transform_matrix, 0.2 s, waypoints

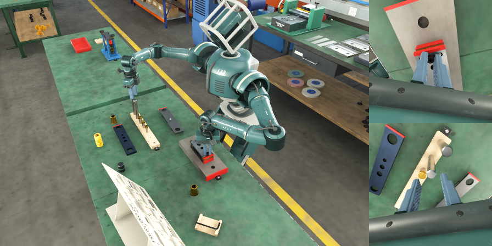R 494 -276 192, 0 0 -100, -70 -71 0, 36. L 314 255 88, 0 0 -100, 88 -47 0, 12. Base. Camera 860 1149 1067, -34 -72 -61, -89 46 -4
right matrix: 0.709 -0.705 0.002 0.494 -0.705 -0.709 0.003 -0.276 -0.001 -0.004 -1.000 0.192; gripper: 0.036
left matrix: 0.472 0.882 0.001 0.314 0.882 -0.472 -0.001 0.255 0.000 0.001 -1.000 0.088; gripper: 0.012
base: 0.000 0.000 0.000

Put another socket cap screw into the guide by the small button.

right matrix: 0.709 -0.705 0.001 0.495 -0.705 -0.709 0.003 -0.276 -0.001 -0.003 -1.000 0.192
left matrix: 0.839 0.544 0.004 0.316 0.544 -0.839 0.002 0.255 0.005 0.001 -1.000 0.086; gripper: 0.000
